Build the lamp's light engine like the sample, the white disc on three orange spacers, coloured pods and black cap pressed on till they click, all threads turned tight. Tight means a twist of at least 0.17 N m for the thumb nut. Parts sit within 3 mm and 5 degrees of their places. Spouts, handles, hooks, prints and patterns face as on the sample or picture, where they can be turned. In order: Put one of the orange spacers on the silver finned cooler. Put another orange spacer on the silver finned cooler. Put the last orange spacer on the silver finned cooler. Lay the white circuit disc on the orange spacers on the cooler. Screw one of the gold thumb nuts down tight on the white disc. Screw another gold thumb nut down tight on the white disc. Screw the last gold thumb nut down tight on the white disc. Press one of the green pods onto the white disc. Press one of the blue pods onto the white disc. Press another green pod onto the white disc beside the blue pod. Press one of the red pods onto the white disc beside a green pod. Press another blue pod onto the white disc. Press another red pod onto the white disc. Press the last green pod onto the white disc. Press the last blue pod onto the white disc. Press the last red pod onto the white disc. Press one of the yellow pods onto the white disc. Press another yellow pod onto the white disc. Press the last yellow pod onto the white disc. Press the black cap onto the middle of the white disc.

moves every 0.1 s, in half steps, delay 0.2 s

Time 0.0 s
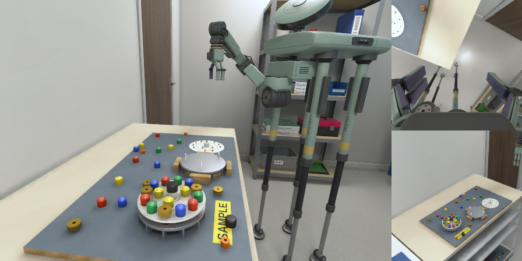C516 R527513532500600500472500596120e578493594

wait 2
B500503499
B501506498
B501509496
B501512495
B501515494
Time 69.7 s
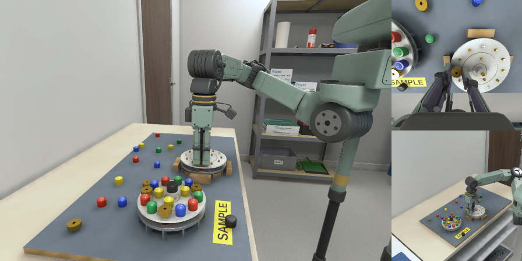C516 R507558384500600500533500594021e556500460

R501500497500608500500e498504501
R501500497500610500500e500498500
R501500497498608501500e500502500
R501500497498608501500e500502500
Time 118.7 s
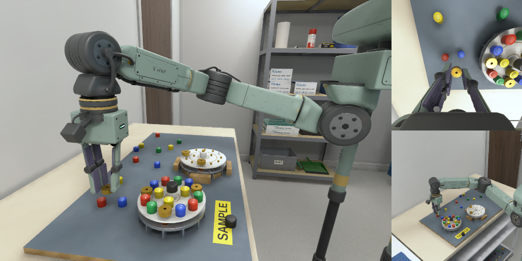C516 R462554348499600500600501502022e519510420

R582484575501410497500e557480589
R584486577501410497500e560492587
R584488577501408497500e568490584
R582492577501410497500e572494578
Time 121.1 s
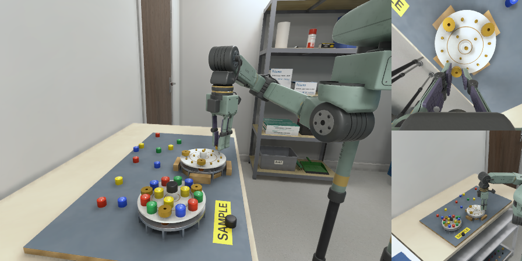C516 R521554403500600500428500569021e573519473

R500512500500500500500
R500510500
R500508500
hold
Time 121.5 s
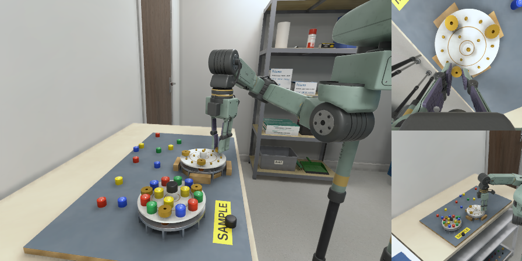C516 R521556403500600500426500568021e572520473

hold
R500502500500532500500
R500502500500566500500
R500502500500590500500e522456499
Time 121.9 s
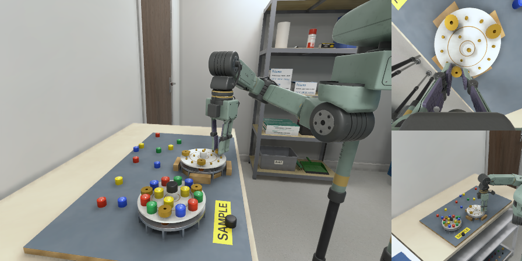C516 R521557403500600500428500570021e573519473

R500502500500604500500
R500502500500608500500
R500502500500610500500
R500502500500610500500e524444489
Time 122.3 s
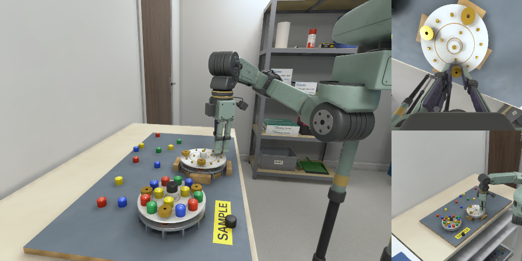C516 R521557403500600500489500599021e577510472

R500502500500612500500
R500502500500608500500e510474493
R500502500500610500500e503492497
R499502498500610500500e501502502
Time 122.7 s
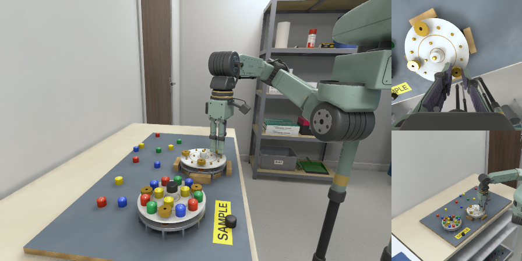C516 R521557403500600500565500576021e581500470

R499502498500610500500e496506502
R499502498500610500500e500500500
R499502498500610500500e498504501
R499502498500610500500e498502501
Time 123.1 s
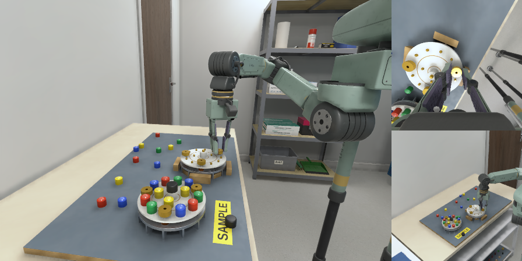C516 R521557403500600500600500505021e581500470

R500502500500608500500e498504501
R500502500500610500500e496506502
R498502501500612500500e500500500
R497502499500612500500e496504502
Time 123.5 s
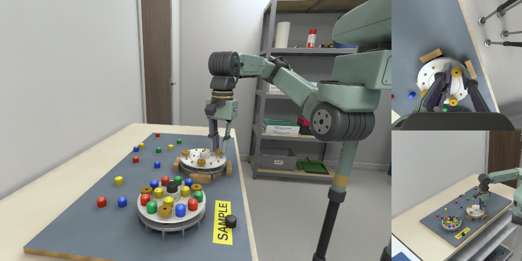C516 R521557402500600500573500431021e581500470

R498500501500612500500e497502499
R498500501500610500500e498504501
R500500500500610500500e498506501
R500500500500610500500e499498498
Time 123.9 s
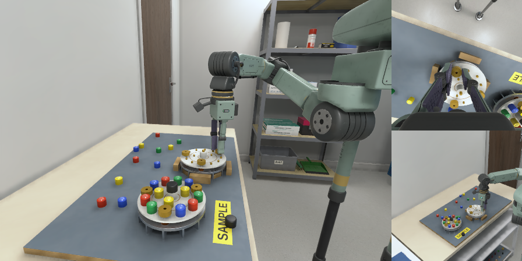C516 R521557402500600500499500400021e581500470

R500500500500608500500e502494499
R500500500500612500500e503490497
R500500500500612500500e500502500
R500500500500610500500e500500500
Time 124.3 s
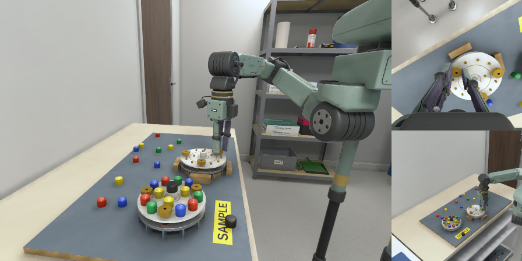C516 R521557402500600500426500432021e581499470

R500500500500610500500e498502501
R500500500500598500500
R500500500500576500500e509476491
R500500500500546500500
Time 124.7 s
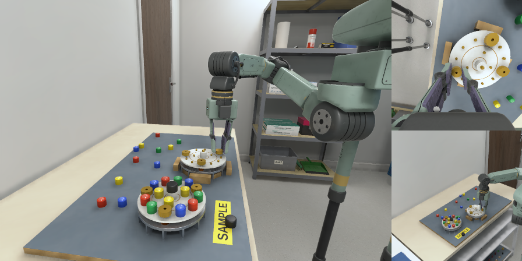C516 R521557403500600500400500506021e582498470

R500500500500516500500
hold
R500500500500500500500
R500500500500500500510
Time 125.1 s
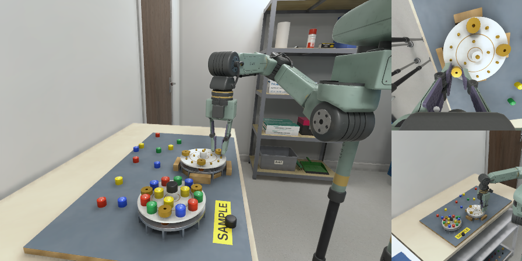C516 R521557403500600500406500534021e583496469

R500500500500500500509
hold
hold
hold
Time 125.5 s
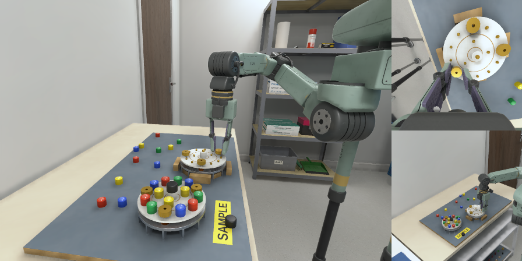C516 R521557403500600500406500534031e583496469

hold
R500500500500466500500
R500500500500430500500
R500502500500406500500
R500500500500392500500e475558513
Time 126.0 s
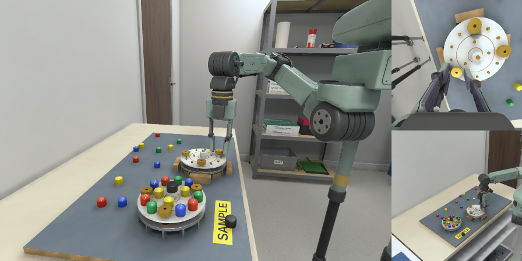C516 R521557403500600500402500517031e581500470

R500500500500386500500
R500500500500386500500e478544505
R500500500500382500500e490520502
R500500500500384500500e499498498
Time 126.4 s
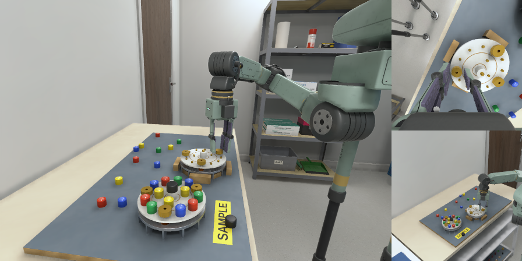C516 R521557403500600500413500452031e578509472

R500500500500382500500e497502499
R500500500500384500500e502494499
R500502500500386500500e500498500
R502500499500384500500e503496501
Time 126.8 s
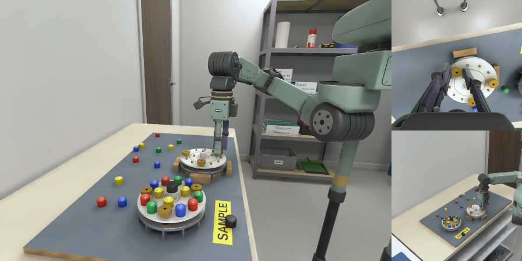C516 R521557403500600500491500400031e576511472

R502500499500382500500e496508502
R500500500500384500500e501502502
R500500500500384500500e503498501
R500500500500384500500e500500500
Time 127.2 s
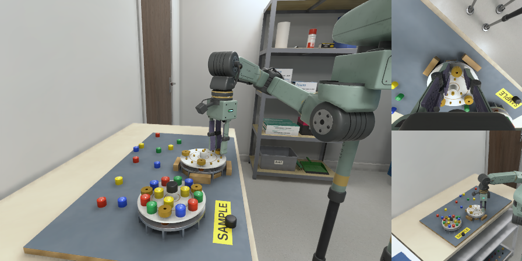C516 R521557402500600500570500428031e576511472

R500500500500384500500e502494499
R498500501500382500500e498504501
R500500500500384500500e502496499
R500500500500382500500e499508503
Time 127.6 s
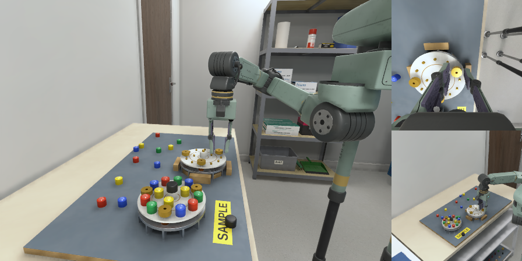C516 R521557402500600500600500496031e576511472

R500500500500384500500e500500500
R500500500500382500500e497502499
R500500500500384500500e500500500
R500500500500384500500e502496499
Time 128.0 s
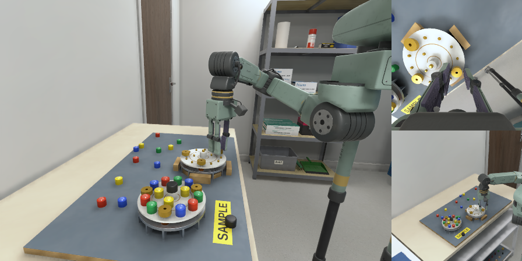C516 R521557402500600500568500573031e576512472

R500500500500384500500e500500500
R500500500500386500500
R500500500500396500500
R500502500500416500500e486534502
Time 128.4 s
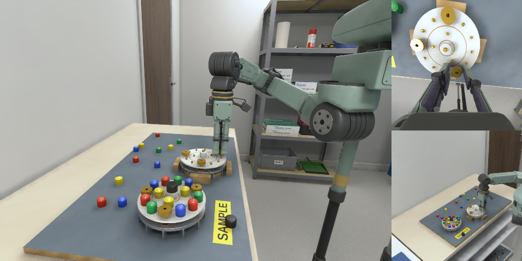C516 R521557403500600500479500598031e575514473

R500500500500452500500
hold
hold
hold
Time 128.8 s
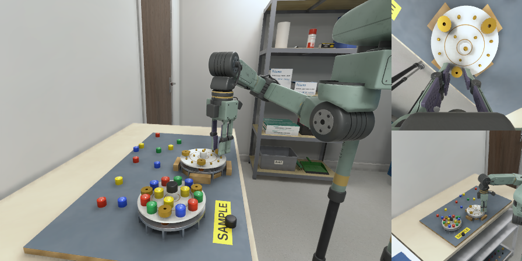C516 R521557403500600500434500575031e574518473

R500500500500500500469
hold
hold
hold
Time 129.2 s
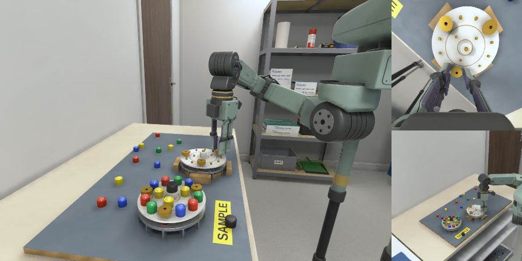C516 R521557403500600500434500575023e574518473

hold
hold
hold
hold
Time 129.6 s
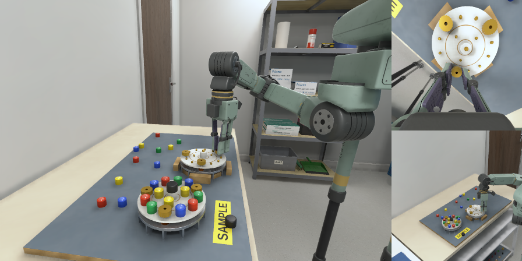C516 R521557403500600500434500575022e574518473

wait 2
R500500500500534500500
R500500500500570500500
R500500500500594500500
R500500500500608500500
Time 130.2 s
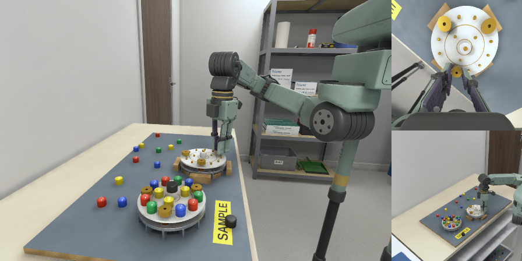C516 R521557403500600500442500581022e574517473

R500500500500616500500e524440489
R499500498500618500500
R499500498500618500500
R500500500500616500500e507474490
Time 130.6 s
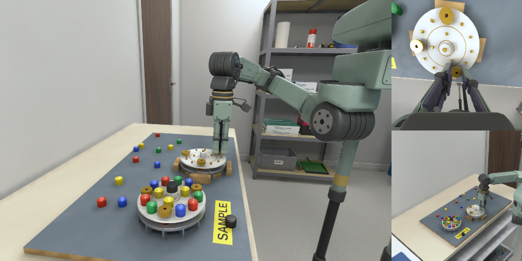C516 R521557403500600500524500597022e580504471

R500500500500618500500e501494497
R499500498500618500500e499496498
R499500498500616500500e500498500
R499500498500616500500e498502501
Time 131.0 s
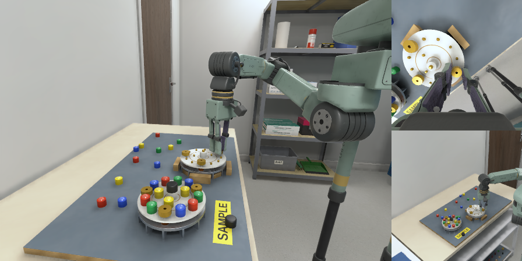C516 R521557403500600500590500544022e581500470

R500500500500614500500e498502501
R500500500500616500500e498504501
R499500498500618500500e500498500
R499500498500616500500e499504503
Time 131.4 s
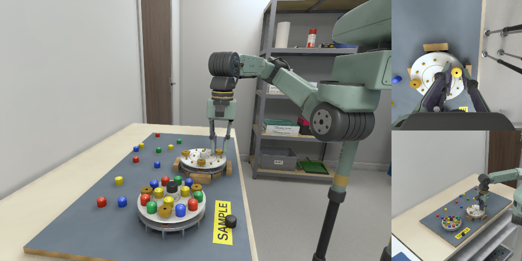C516 R521558402500600500592500460022e581500470

R499500498500616500500e499504503
R500500500500616500500e502498499
R500502500500616500500e503500501
R500502500500618500500e504492498
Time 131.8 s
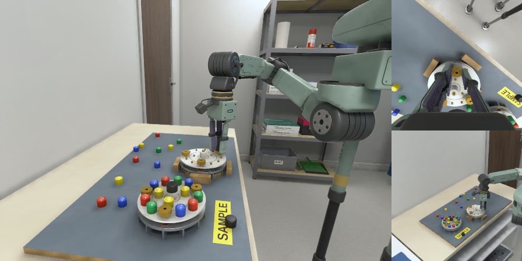C516 R521558402500600500530500405022e581500470

R500502500500616500500e503498501
R500502500500618500500e499508503
R500502500500616500500e500502500
R500502500500616500500e498502501
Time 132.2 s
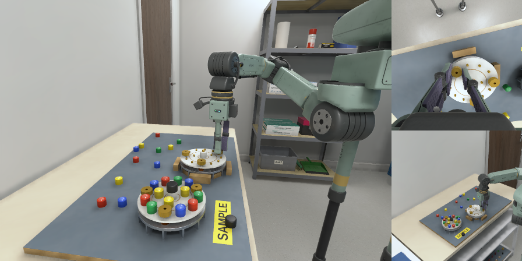C516 R521558402500600500447500415022e581500470

R500502500500616500500e501494497
R500502500500614500500e500500500
R500502500500604500500e505490496
R500502500500584500500
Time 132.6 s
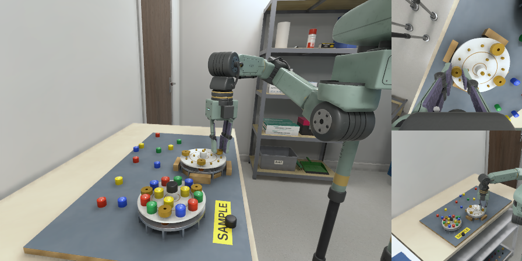C516 R521558403500600500401500485022e581500470

R500502500500550500500
hold
R500502500500502500500
hold
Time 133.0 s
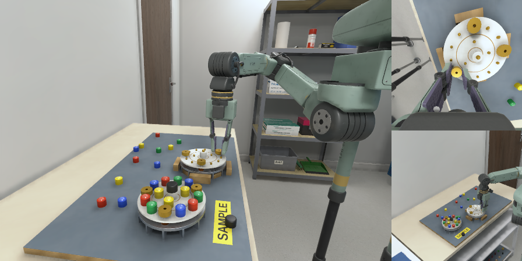C516 R521558403500600500406500535021e583496469

R500502500500500500510
R500502500500500500509
hold
hold
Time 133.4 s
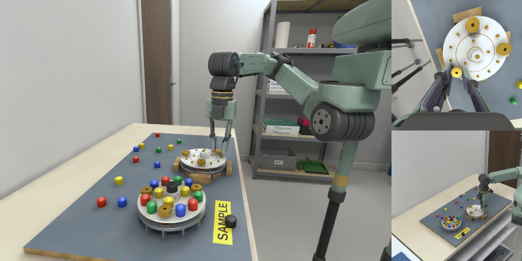C516 R521558403500600500407500536026e583496469

hold
hold
R499498498500466500500
R499498498500430500500e481540513
R500500500500404500500
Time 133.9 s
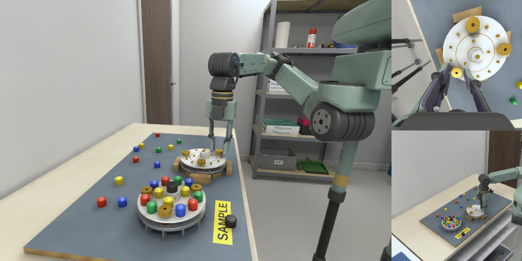C516 R521558403500600500406500533031e582497469

R500502500500392500500
R500502500500384500500
R500500500500386500500
R500500500501384502500e490522502
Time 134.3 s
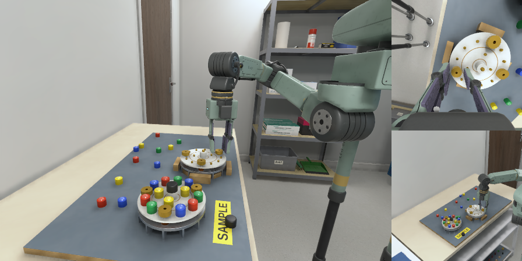C516 R521558402500600500408500461031e578508472

R500500500501384502500e496508500
R500500500500382500500e497502499
R500500500500382500500e502496499
R500500500500384500500e500500500
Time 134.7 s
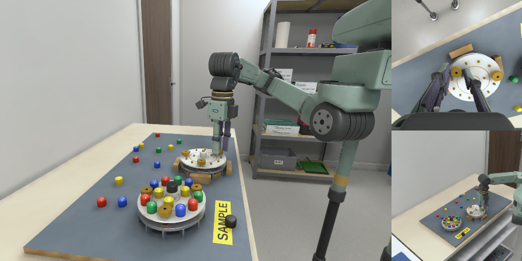C516 R521558402500600500469500405031e576512473

R500500500500384500500e502494499
R500500500500384500500e497502499
R501500502500384500500e502496499
R500500500500382500500e498504501
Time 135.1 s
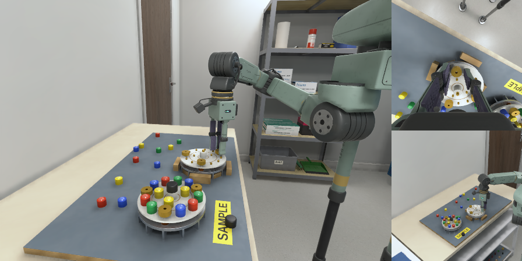C516 R521558402500600500552500415031e576511472

R500500500500384500500e500498500
R500500500500384500500e500498500
R500500500500384500500e500500500
R500500500500382500500e502496499
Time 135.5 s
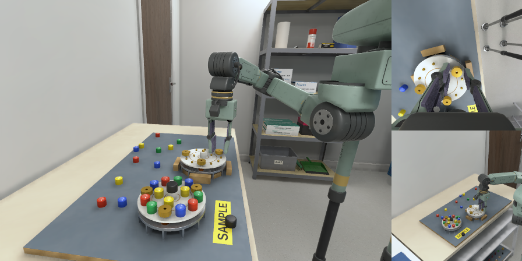C516 R521558402500600500599500484031e576511472

R500500500500384500500e497502499
R500500500500382500500e500498500
R500502500500386500500e496508502
R500500500500382500500e500500500
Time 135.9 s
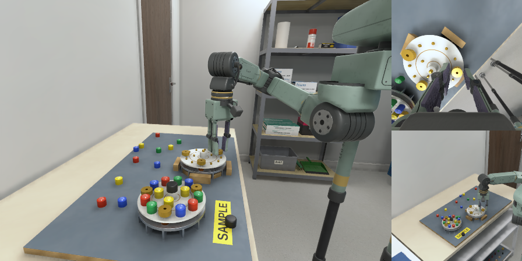C516 R521558402500600500582500557031e576511472

R500500500500384500500e500500500
R500500500500386500500e502496499
R500500500500386500500
R500500500500396500500e486534504
